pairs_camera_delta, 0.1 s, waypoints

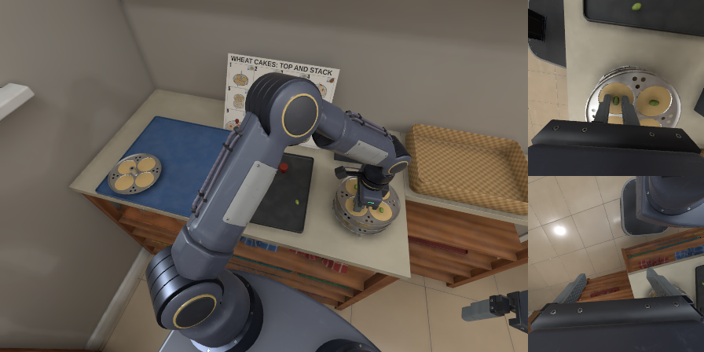R 404 257 398, 0 59 81, -89 -37 27, 110. L 278 84 723, 0 59 81, 20 -79 58, 20. Base. Head 27 54. Camera 739, 0 -59 -81

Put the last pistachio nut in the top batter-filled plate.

R: position x=-1 y=+0 z=+0 rotation rx=+0.0 ry=+0.1 rz=+0.0 | L: position x=-48 y=-23 z=-2 rotation rx=+0.0 ry=+11.7 rz=+15.9 grip=+4 | head pan=-0.5 tilt=+0.0
